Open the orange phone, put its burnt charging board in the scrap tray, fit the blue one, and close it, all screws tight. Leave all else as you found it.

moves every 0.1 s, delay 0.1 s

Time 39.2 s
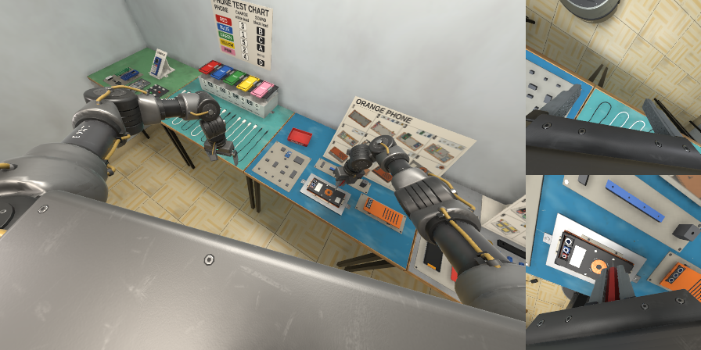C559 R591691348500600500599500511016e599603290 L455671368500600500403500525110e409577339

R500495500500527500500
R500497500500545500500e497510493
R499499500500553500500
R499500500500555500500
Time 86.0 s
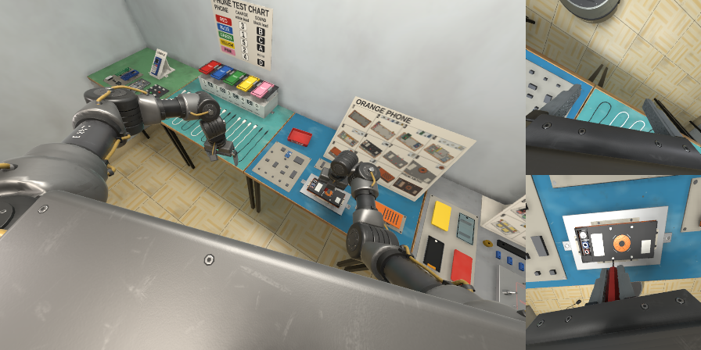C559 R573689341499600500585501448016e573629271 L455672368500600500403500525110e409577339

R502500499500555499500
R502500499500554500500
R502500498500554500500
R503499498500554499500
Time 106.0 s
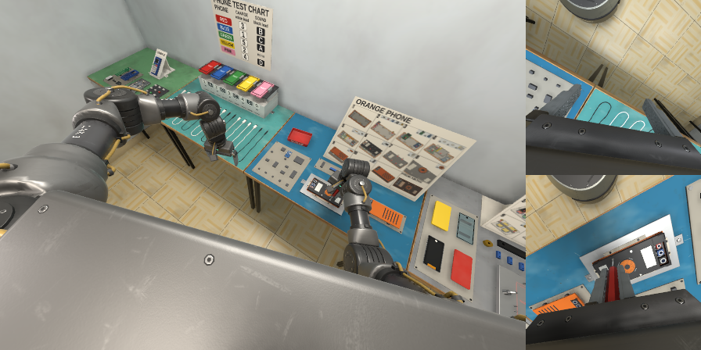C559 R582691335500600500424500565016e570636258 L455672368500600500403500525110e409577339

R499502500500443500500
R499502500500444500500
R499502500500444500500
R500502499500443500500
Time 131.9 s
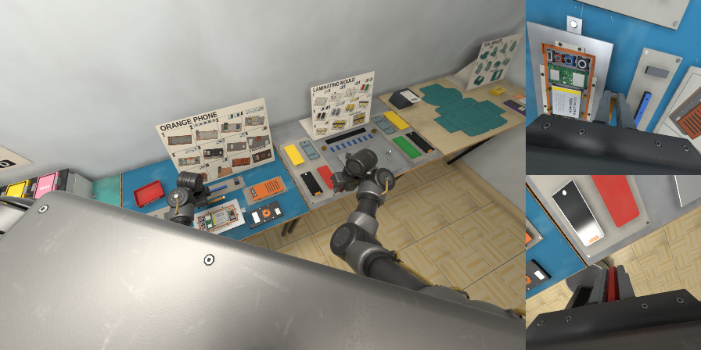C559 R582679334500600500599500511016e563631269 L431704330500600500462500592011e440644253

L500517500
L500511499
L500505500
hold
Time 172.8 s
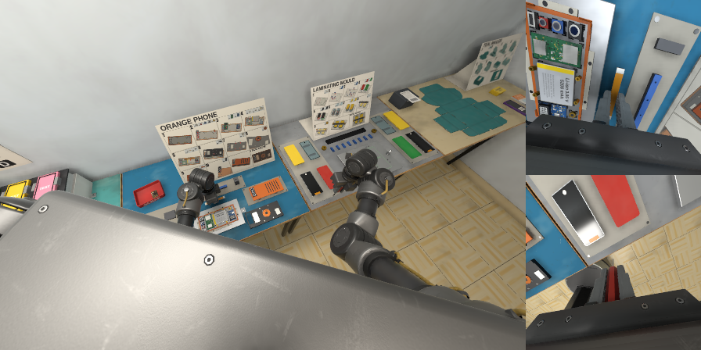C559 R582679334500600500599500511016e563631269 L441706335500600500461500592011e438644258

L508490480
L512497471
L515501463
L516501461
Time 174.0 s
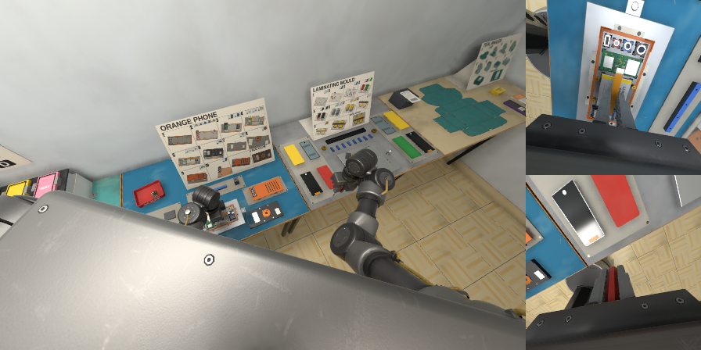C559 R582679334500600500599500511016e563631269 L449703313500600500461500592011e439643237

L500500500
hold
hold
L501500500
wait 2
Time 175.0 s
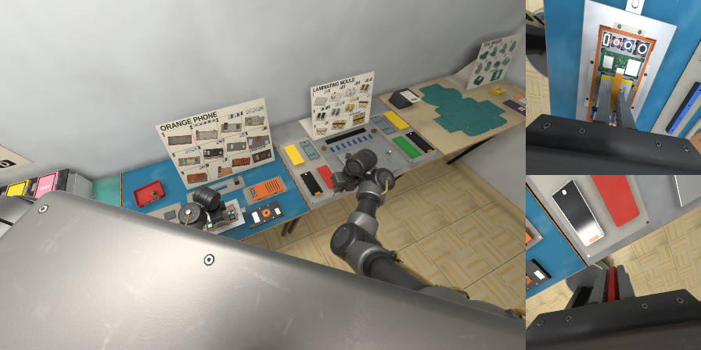C559 R582679334500600500599500511016e563631269 L449705313500600500462500593011e438643238

hold
L500501500
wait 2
L500500500500500500507
hold
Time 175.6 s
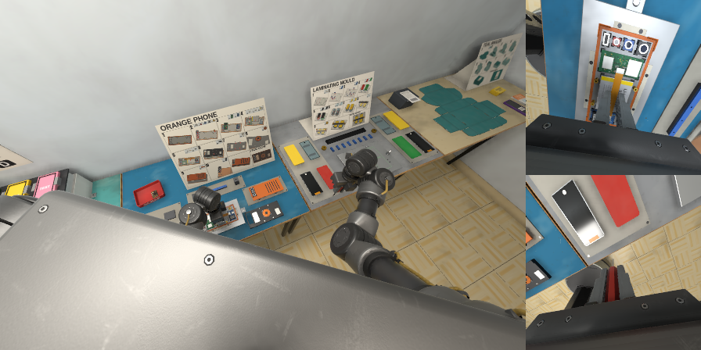C559 R582679335500600500599500511016e563631269 L450706314500600500462500593011e437643238

hold
hold
L500498499
L500496499
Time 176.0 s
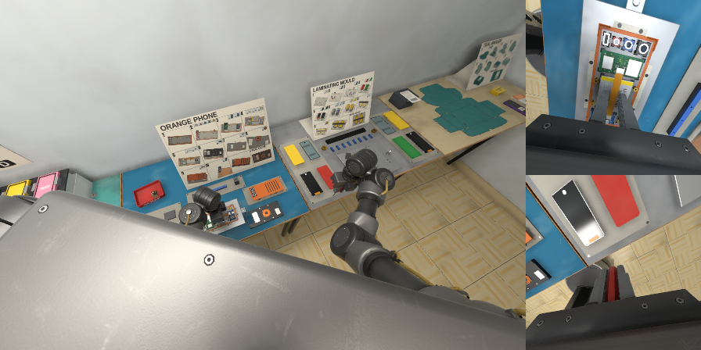C559 R582679334500600500599500511016e563631269 L450706313500600500462500593018e437643238

L500495500500500500497
hold
hold
L500500500500500500497
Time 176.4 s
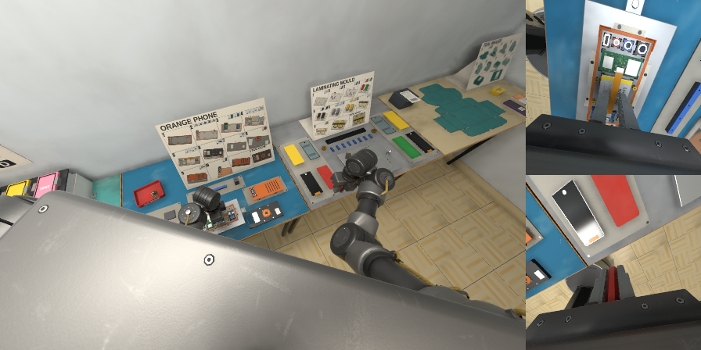C559 R582679334500600500599500511016e563631269 L449705313500600500462500593016e438643238

hold
L500500500500500500497
hold
L500500500500500500497
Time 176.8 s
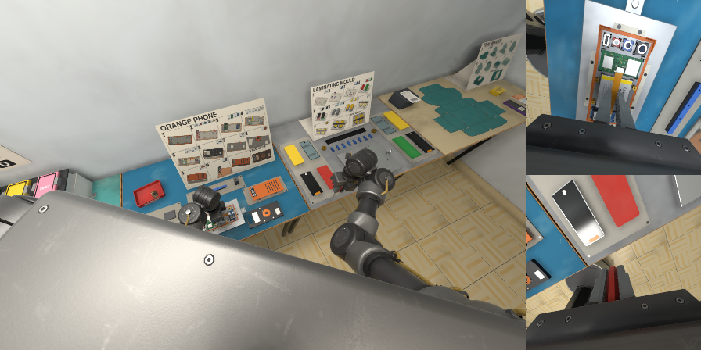C559 R582679334500600500599500511016e563631269 L450705313500600500462500593010e438643238

hold
L500500500500500500497
L500501500
L500503500
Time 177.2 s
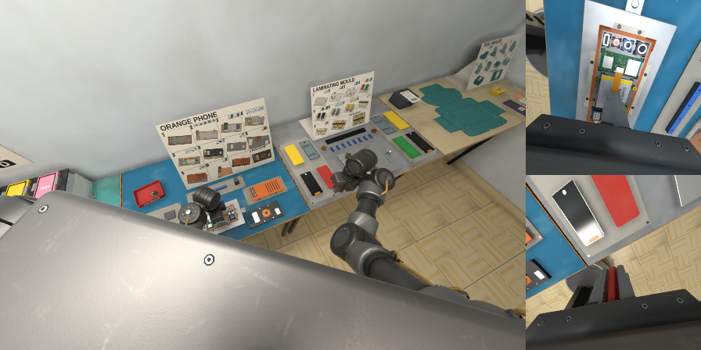C559 R582679334500600500599500511016e563631269 L450705313500600500462500593000e438643238

L500504500
L500504500
L500505500
L500506499
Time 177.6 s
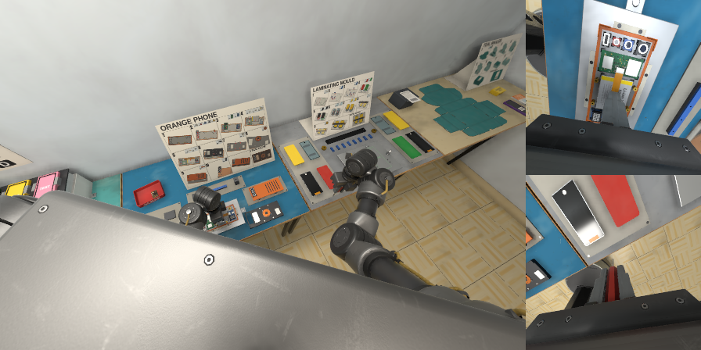C559 R582679335500600500599500511016e563631269 L450706314500600500462500593000e437643238

L500507499
hold
L500507500
L500506500
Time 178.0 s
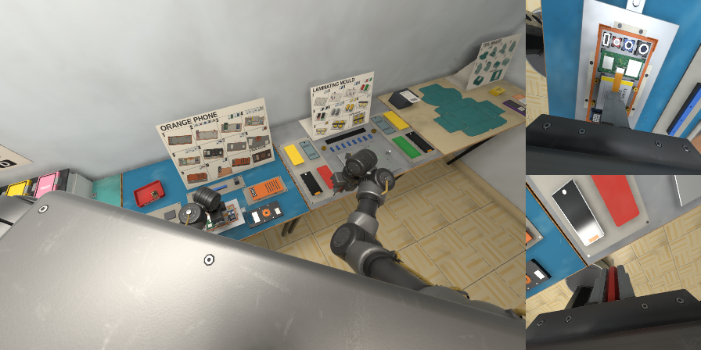C559 R582679335500600500599500511016e563631269 L449706314500600501462499593000e437643239

hold
R500500501
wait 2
L500498500
L502490500
R499500501 L510487501
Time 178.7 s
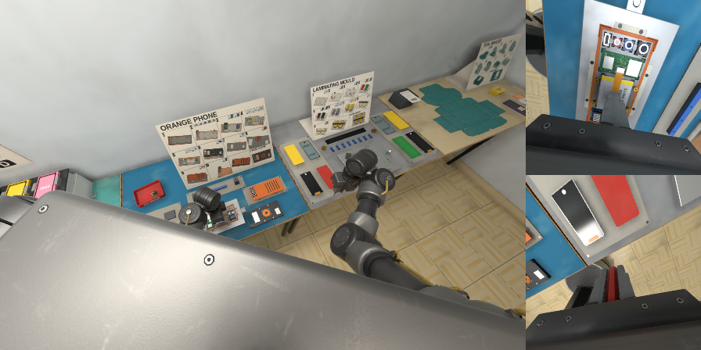C559 R582679334500600500599500511016e563631269 L450705313500600500462500593000e438643238

L521490502500500500540
L533495503500500500540
L543499504500500500540
L549502505500500500540
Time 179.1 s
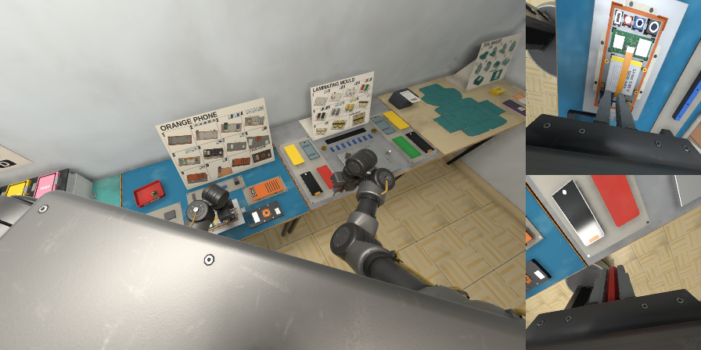C559 R581679335500600500599500511016e563631269 L460702315500600500462500593018e439644240

L554502506500500500540
L556502506500500500540
L555501505500500499540
L551501505
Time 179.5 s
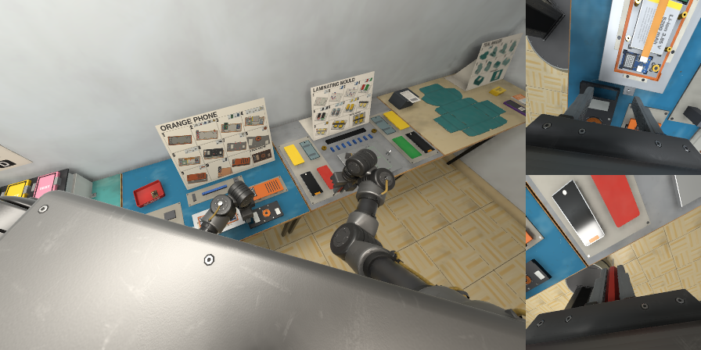C559 R582679334500600500599500511016e563631269 L482703317499600500462499593075e439644251

L546501504
L535501503
L522500502
L511500501
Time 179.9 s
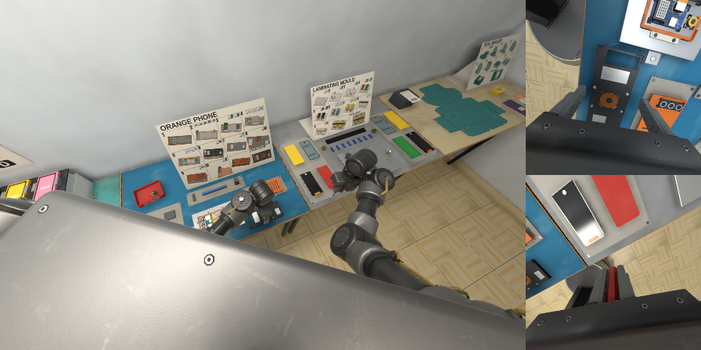C559 R581679334500600500599500511016e562631269 L499703318500600500462499592094e446644261

R500499499 L504500500
hold
R500500500
hold
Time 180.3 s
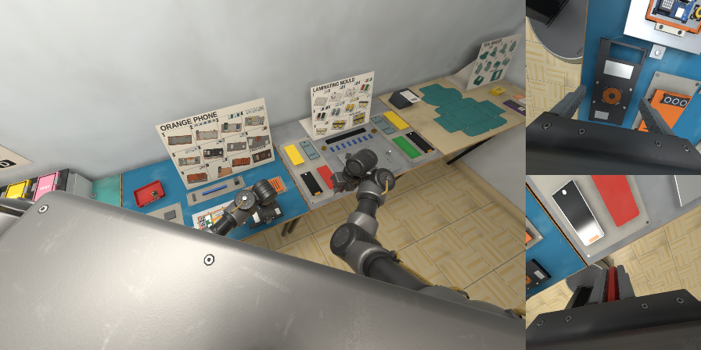C559 R582679334500600500599500511016e563631269 L501703319500600500462500593094e448644263

hold
hold
L499506500
L499512500
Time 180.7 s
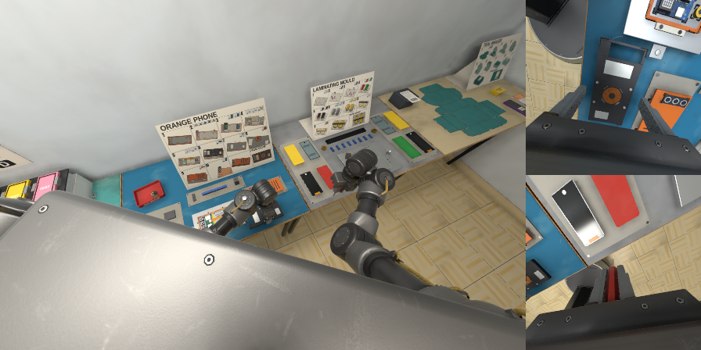C559 R582679334500600500599500511016e563631269 L501704319500600500462500593094e448644263

L500515500
L500515500
L500512499
L500508499
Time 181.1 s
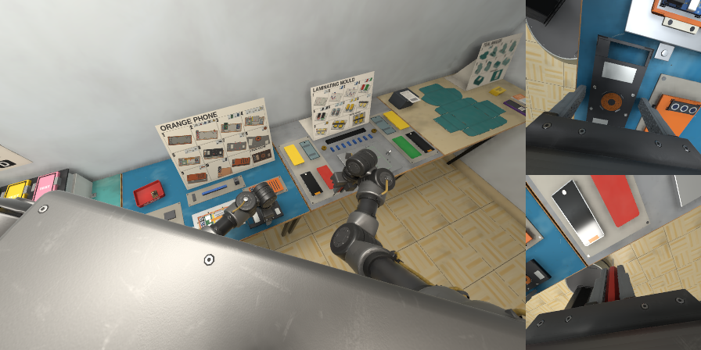C559 R582679334500600500599500511016e563631269 L501710319500600500462500592094e447643264

hold
L499501500
hold
L500500500500500500475
hold
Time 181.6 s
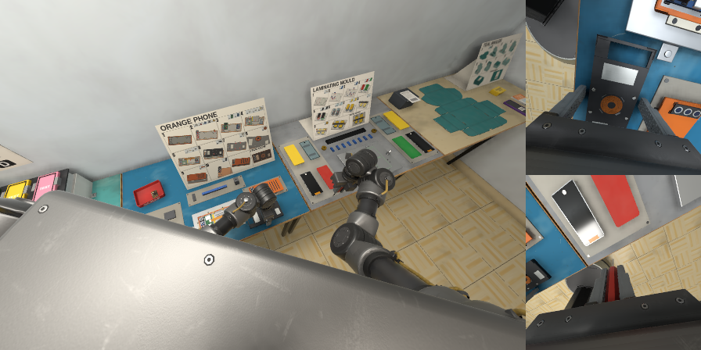C559 R582679334500600500599500511016e563631269 L501711319500600500462500592094e447643265

hold
hold
hold
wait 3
L500492500
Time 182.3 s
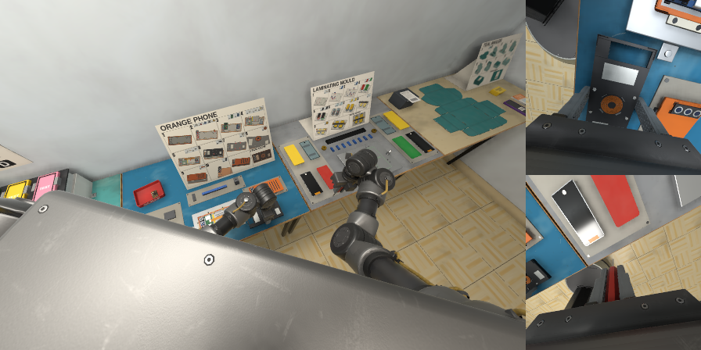C559 R582679334500600500599500511016e563631269 L501711319500600500462500592079e447643265

L499483500
L498478499
L495479499
L487485499
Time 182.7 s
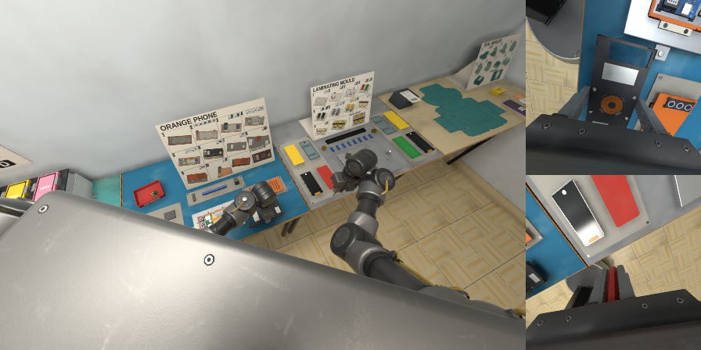C559 R582679334500600500599500511016e563631269 L501705318500600500462500593079e447644263

L477494498
L465499496
L457500495
L452500494
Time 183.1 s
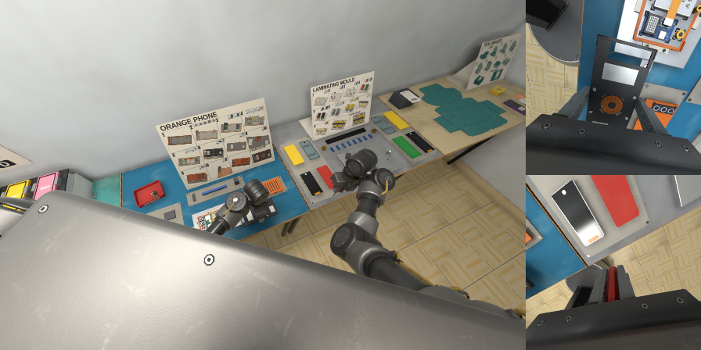C559 R582679334500600500599500511016e563631269 L492702317500600500462500593079e443644257

L450500494
L449500494
L449500494
L451500495
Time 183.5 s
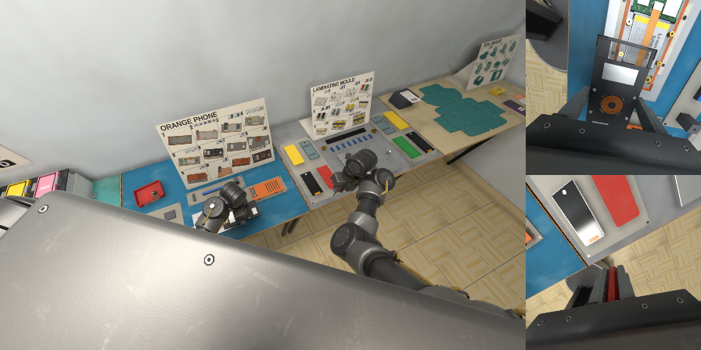C559 R582679335500600500599500511016e563631269 L471702315501600500462500593079e439644245

L454500495
L462500496
L471501497
L483504498
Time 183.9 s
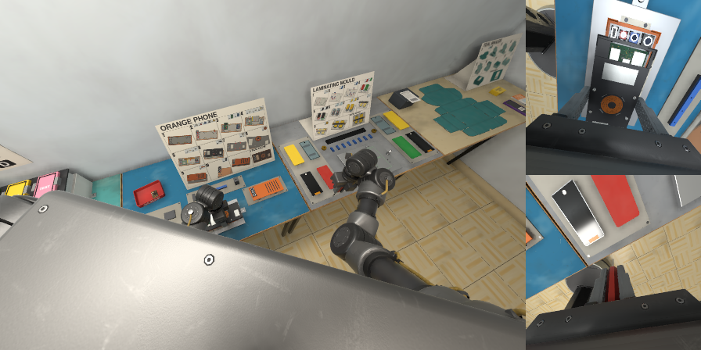C559 R582679334500600500599500511016e563631269 L452702313501600500462500592079e440643237

L492506499
L497505500
hold
hold
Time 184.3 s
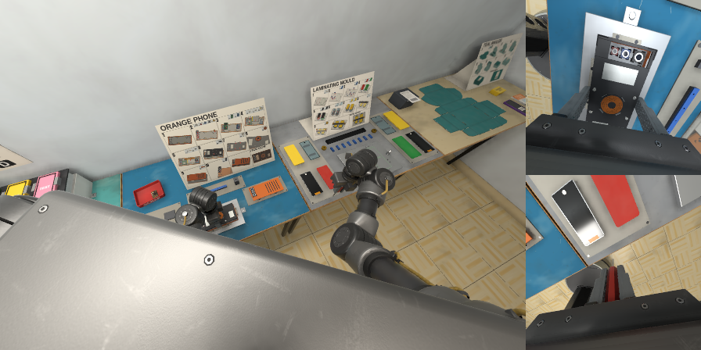C559 R582679334500600500599500511016e563631269 L447704312500600500462500593079e440643236

hold
hold
L501500500
hold
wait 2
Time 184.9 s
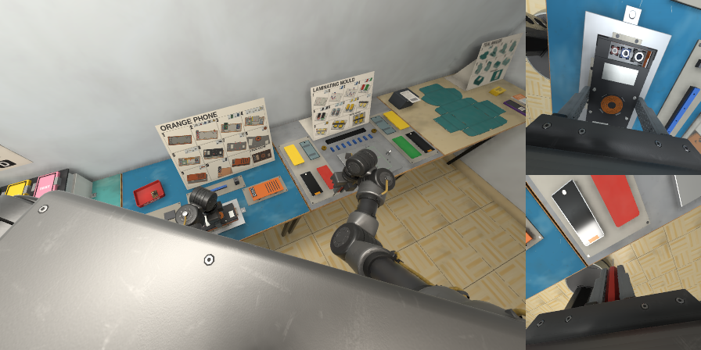C559 R582679334500600500599500511016e563631269 L447704312500600500462500592079e439643236

L500503500
L500507500
L500506500
hold
L500500500
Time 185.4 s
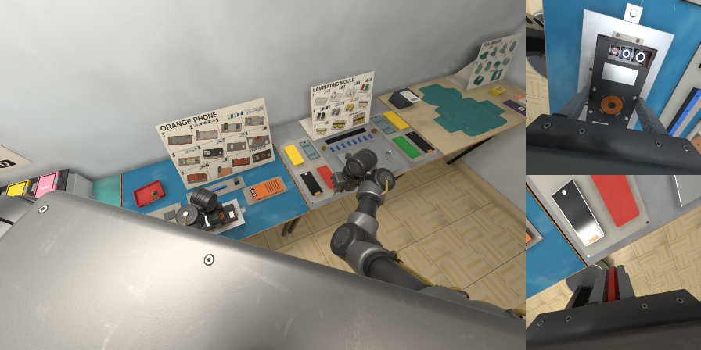C559 R582679334500600500599500511016e563631269 L447706312500600500462500592079e438643237

L500500501
L499500500
hold
L499500498
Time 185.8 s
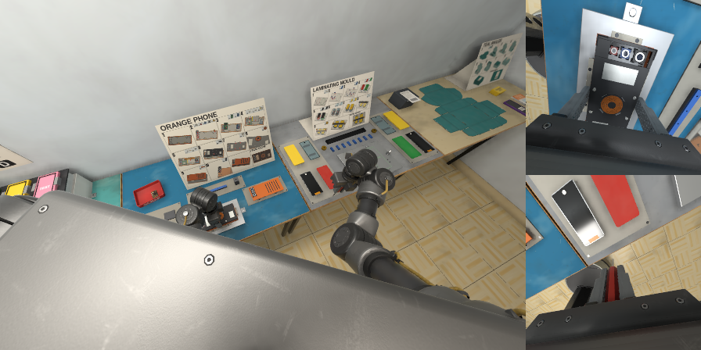C559 R582679334500600500599500511016e563631269 L447706312500600500462500592079e438643237

hold
L501500499
L502500500
hold
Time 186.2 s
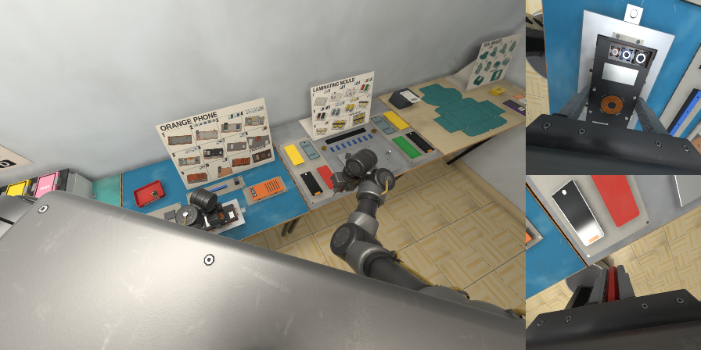C559 R582679334500600500599500511016e563631269 L447706312500600500462500592079e438643236

L500500501
L500500502
L499500501
hold
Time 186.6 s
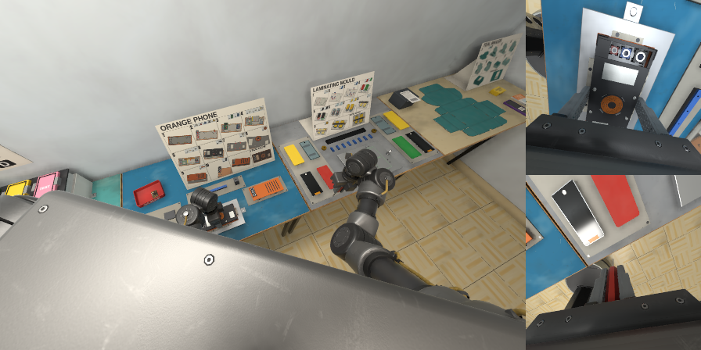C559 R582679334500600500599500511016e563631269 L447706313500600500462500592079e438643237

L499500499
L500500498
hold
L501500499
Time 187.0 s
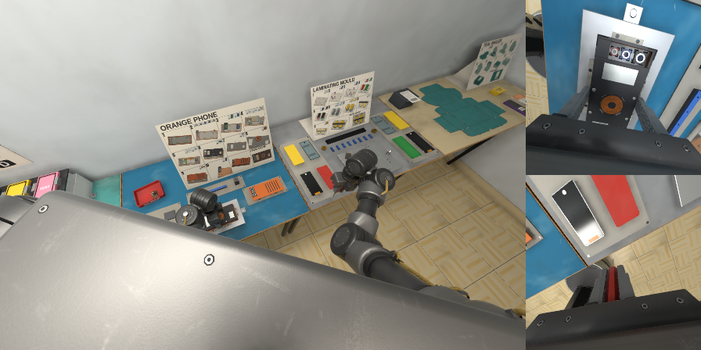C559 R582679334500600500599500511016e563631269 L447706312500600500462500592079e438643236

hold
L500501500
L500501501
hold
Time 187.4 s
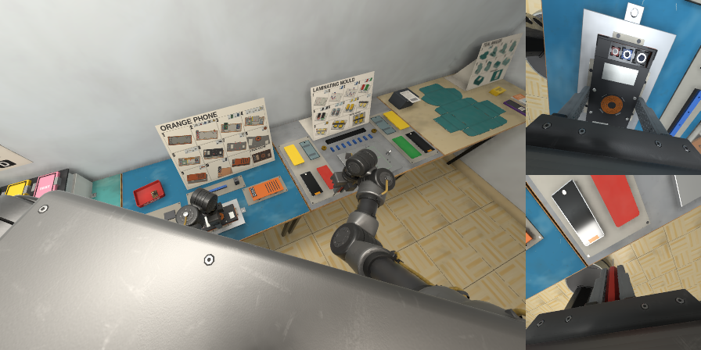C559 R582679334500600500599500511016e563631269 L447706312500600501462500592079e438643236

hold
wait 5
L500501500
L500503500
L500503500
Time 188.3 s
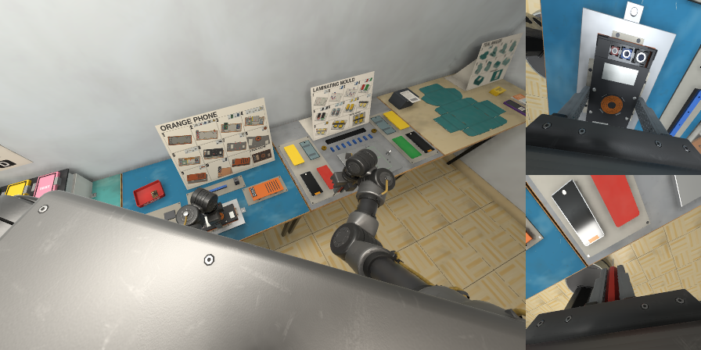C559 R582679334500600500599500511016e563631269 L447707312500600500462500592079e438643237

L500505500
L500506499
L500508499
L499509499
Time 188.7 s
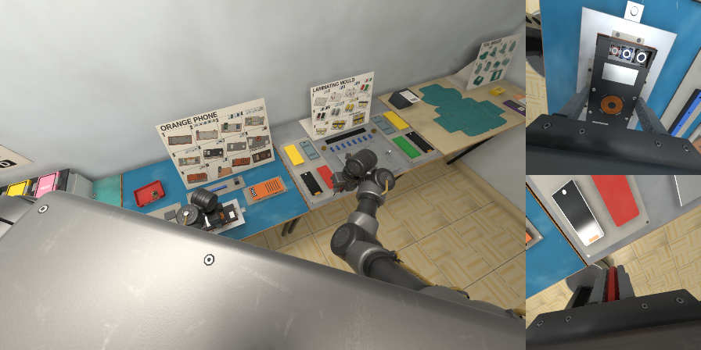C559 R582679335500600500599500511016e563631270 L447707313500600500462500592079e437643237

L500510500
L500510500
hold
hold
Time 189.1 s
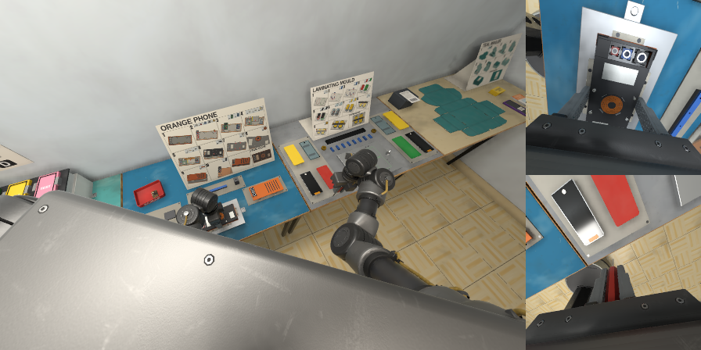C559 R581679335500600500599500511016e563631270 L447707313500600500462500592079e437643238

hold
hold
hold
hold
L500505500
